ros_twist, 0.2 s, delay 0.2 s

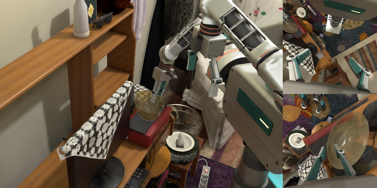R 235 -605 173, 23 12 -97, 87 42 26, 36. L 342 -28 678, 0 0 -100, 0 100 0, 144. Camera 856 790 1307, -29 -75 -59, -95 32 5

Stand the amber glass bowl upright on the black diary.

right_twist: {linear: {x: -0.024, y: -0.012, z: 0.099}, angular: {x: 0.00, y: 0.00, z: 0.00}}
right_gripper: {position: 0.036}
left_twist: {linear: {x: 0.000, y: 0.000, z: 0.000}, angular: {x: 0.00, y: 0.00, z: 0.00}}
left_gripper: {position: 0.144}
